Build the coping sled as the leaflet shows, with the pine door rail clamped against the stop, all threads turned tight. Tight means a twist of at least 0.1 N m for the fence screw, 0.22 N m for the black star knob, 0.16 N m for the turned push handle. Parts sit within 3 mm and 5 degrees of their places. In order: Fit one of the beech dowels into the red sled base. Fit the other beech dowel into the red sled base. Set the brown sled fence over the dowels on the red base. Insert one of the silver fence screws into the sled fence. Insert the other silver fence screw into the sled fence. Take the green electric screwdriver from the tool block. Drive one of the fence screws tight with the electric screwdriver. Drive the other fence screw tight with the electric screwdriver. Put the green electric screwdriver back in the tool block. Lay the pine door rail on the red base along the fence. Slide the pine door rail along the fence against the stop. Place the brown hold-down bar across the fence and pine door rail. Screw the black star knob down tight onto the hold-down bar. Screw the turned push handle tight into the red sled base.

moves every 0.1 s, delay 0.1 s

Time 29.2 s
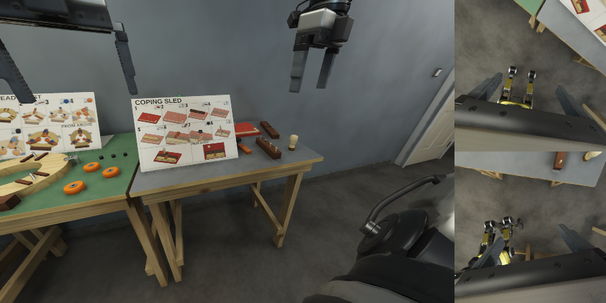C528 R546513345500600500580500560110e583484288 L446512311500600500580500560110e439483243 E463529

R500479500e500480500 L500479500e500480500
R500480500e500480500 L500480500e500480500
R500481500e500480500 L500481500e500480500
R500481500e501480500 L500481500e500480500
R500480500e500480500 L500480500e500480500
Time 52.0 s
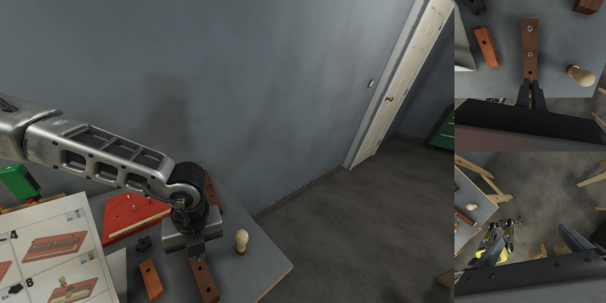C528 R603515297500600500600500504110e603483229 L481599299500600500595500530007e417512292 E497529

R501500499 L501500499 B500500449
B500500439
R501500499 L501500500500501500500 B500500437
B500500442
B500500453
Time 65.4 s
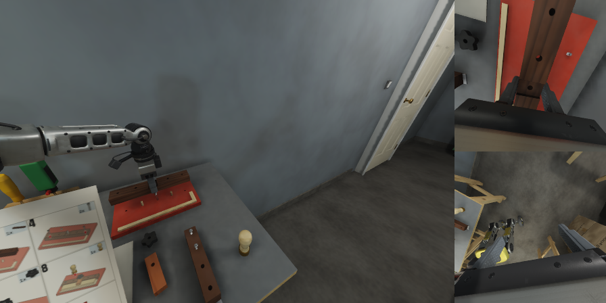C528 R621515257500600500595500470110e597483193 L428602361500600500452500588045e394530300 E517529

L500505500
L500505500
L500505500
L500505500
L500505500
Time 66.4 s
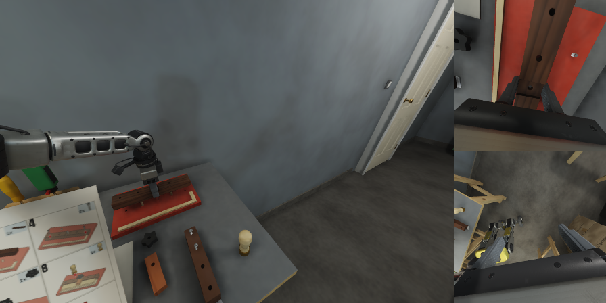C528 R621515257500600500595500470110e597483193 L428608361500600500452500588045e394532301 E517529

L500504500
L500504500
L500505500
L500505500
L500505500
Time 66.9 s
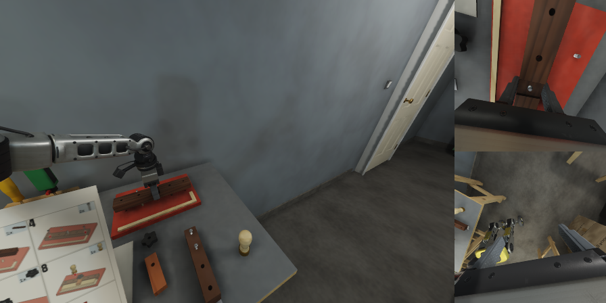C528 R621515257500600500595500470110e597483193 L428611361500600500452500588045e395533301 E517529

L500505500
L500505500
L500504500
L500504500
L500505500
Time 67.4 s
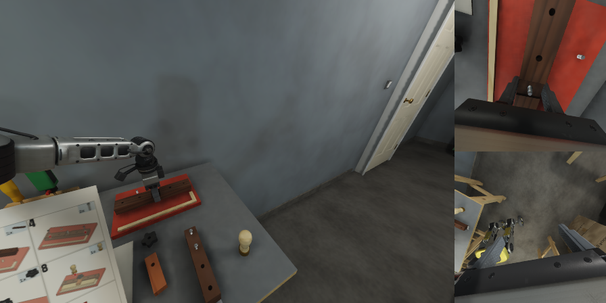C528 R621515257500600500595500470110e597483193 L428614361500600500452500588045e395534302 E517529

L500505499
L500505499
L500505500
L500504500
L500502500
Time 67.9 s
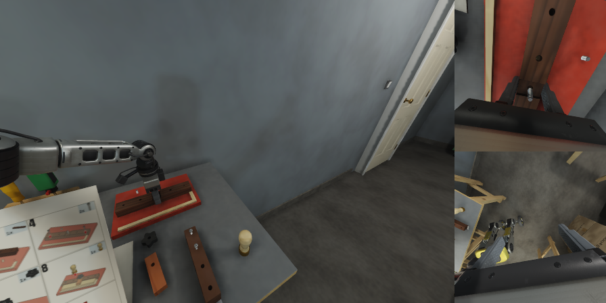C528 R621515257500600500595500470110e597483193 L428617361500600500452500588045e396535302 E517529

hold
hold
L500502500500500499516
hold
L500501500
hold
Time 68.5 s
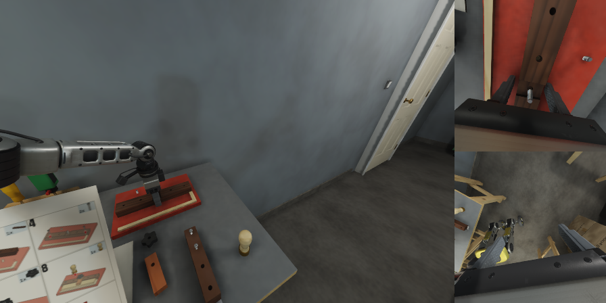C528 R621515257500600500595500470110e597483193 L428618361500600500452500588061e396535302 E517529

L500494500
L500485500
L501474499
L503465497
L510463490500500501494e495485493
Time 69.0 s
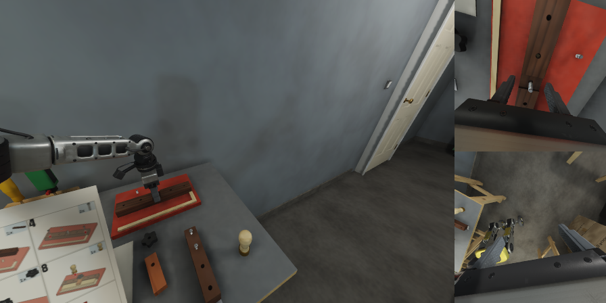C528 R621515257500600500595500470110e597483193 L429609361501600500452500588061e395533301 E517529

L520468479
L529478470499500500494
L534490465
L536498463499500500494
L537500462
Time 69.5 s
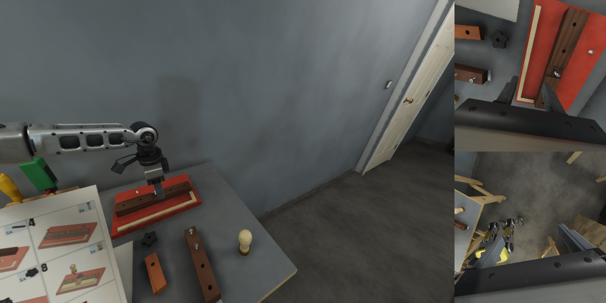C528 R621514257500600500595500470110e597483193 L442597347500600500452500588044e391528297 E517529

L537500462500500500495
L537500462e509493508
L537500462500500499494e514491511
L537500462
L536502463499500500495
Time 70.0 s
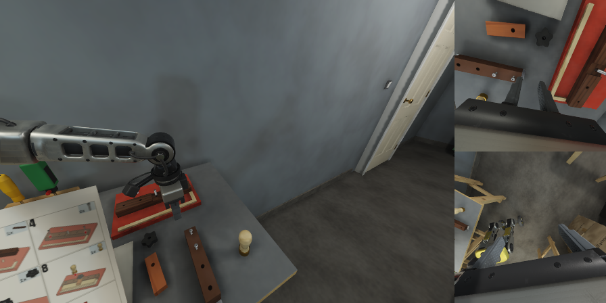C528 R621515257500600500595500470110e597483193 L462597326500600501452499588033e395525300 E517529

L536506464
L529513470
L517521482
L507520492e511505508
L502511498
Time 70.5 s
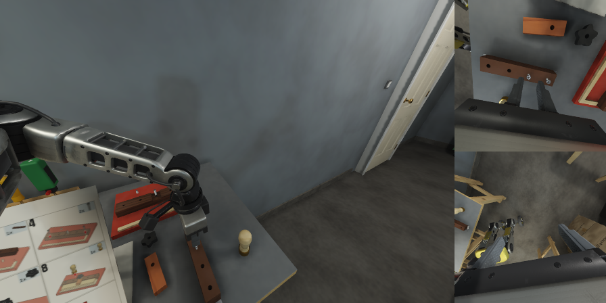C528 R621515257500600500595500470110e597483193 L476604311499600500452500588028e407525309 E517529

hold
L500500500
hold
L500503500
L500508500
L500513500
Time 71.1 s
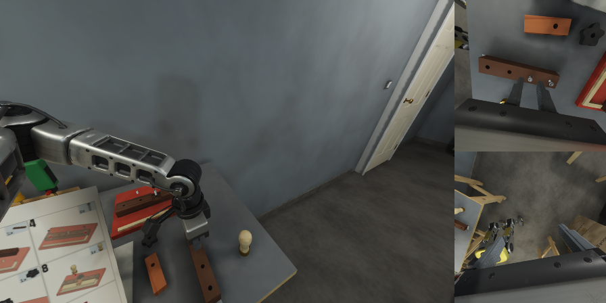C528 R621515257500600500595500470110e597484193 L476606311500600500452500588028e409526310 E517529

L501514501
L501511501
hold
hold
hold
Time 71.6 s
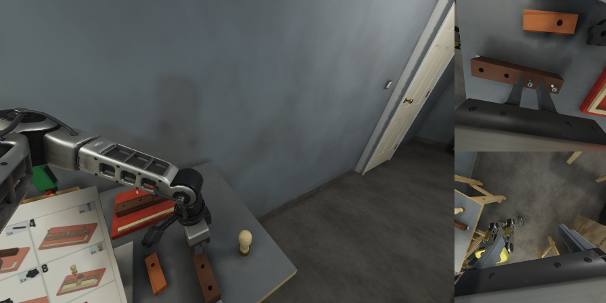C528 R621515257500600500595500470110e597484193 L476612311500600500452500588028e410528312 E517529

L500500500500500500473
hold
hold
hold
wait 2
L500490500
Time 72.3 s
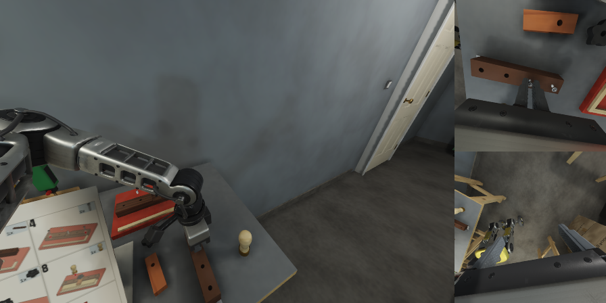C528 R621515257500600500595500470110e597484193 L476612311500600500452500588010e410528312 E517529

L499479500
L495469503
L489465508
L477474517e475492481
L466487525e469500477
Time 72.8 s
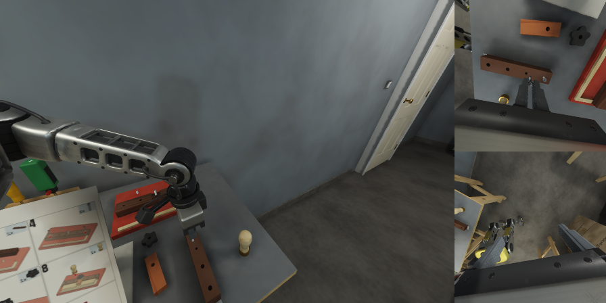C528 R621515257500600500595500470110e597484193 L473598314500600500452500588010e405524308 E517529

L459495528e469508476
L457499528e471510476
L456501527e477510478
L456500526
L455500525
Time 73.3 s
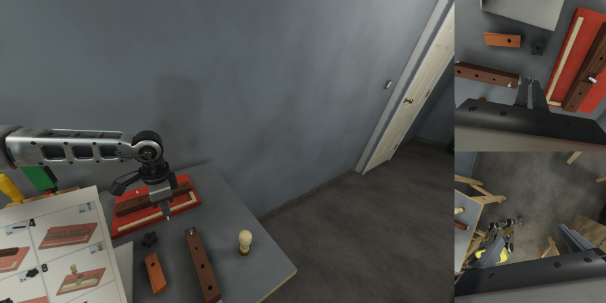C528 R621515257500600500595500470110e597483193 L451596329500600500452501588010e390527295 E517529

L454500523
L454500521
L454500520
L453501519
L452501518
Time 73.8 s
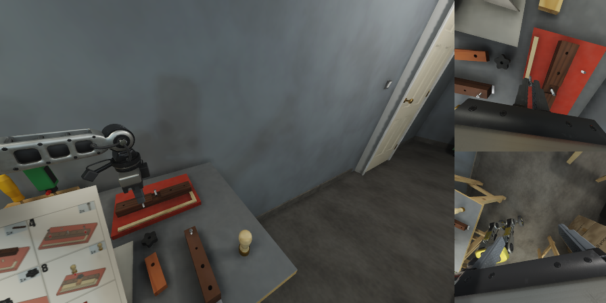C528 R621515257500600500595500470110e597483193 L426596340500600500452500588010e382533285 E517529

L452501516
L455504514
L468513509
L484519505
L494513502
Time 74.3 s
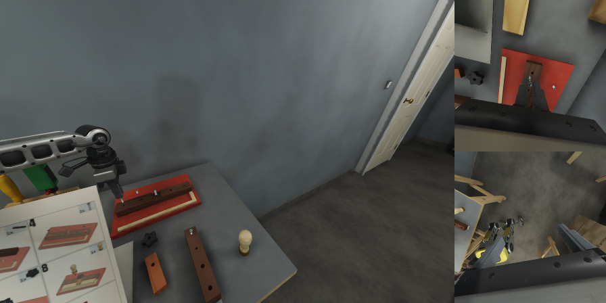C528 R621515257500600500595500470110e597483193 L405600348500600500452500588010e379536281 E517529

hold
L501500500
hold
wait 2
L500501500
L500504500501500499500
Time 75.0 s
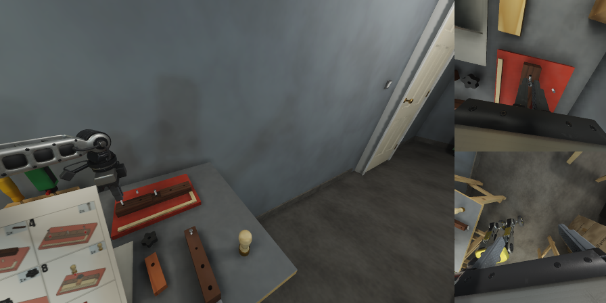C528 R621515257500600500595500470110e597483193 L404602348500600500452500588010e379536281 E517529

L500505500
L500506500501500500500
L500505500
L500505500
L500505500
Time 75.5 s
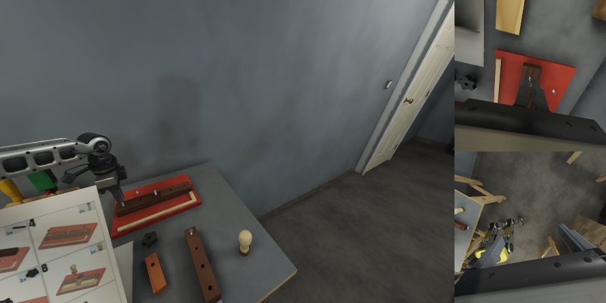C528 R621515257500600500595500470110e597483193 L404605348500600501452499588010e379537281 E517529

L500506500
L500506500
L500505500
L500505500
L501505500
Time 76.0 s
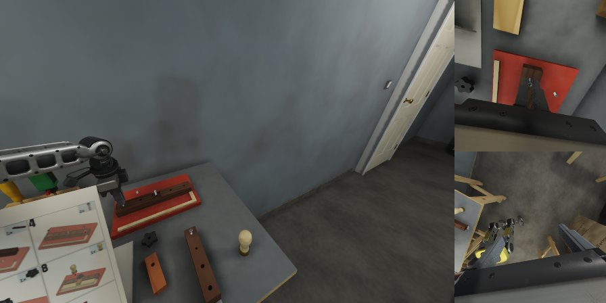C528 R621515257500600500595500470110e597483193 L404607348500600501452499588010e379537281 E517529

L501505500
L500506500
L500506500
L500506500
L500504500
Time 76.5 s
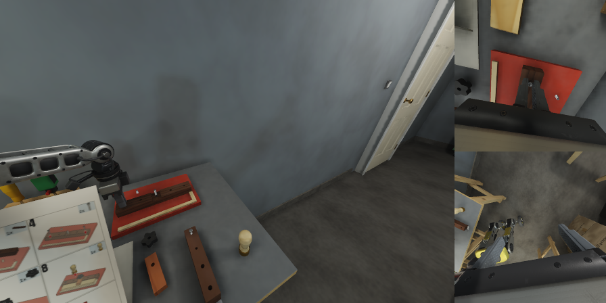C528 R621515257500600500595500470110e597483193 L404610348500600501452499588010e379537282 E517529

hold
hold
L500501501
hold
hold
hold
L500500500
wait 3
L500500500500500500516
